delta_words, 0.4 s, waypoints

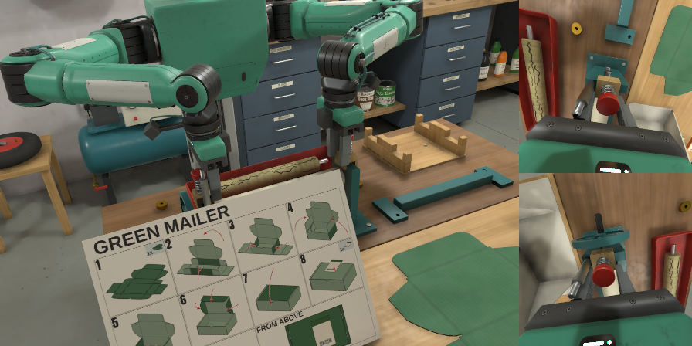R -128 453 716, 0 100 0, -37 0 93, 39. L 138 454 820, 0 100 0, 37 0 -93, 39. Base. Camera 1420, -4 51 86, 100 8 0

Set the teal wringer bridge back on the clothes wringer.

R up 2 open 15 L left 1 up 2 open 15 B500500500
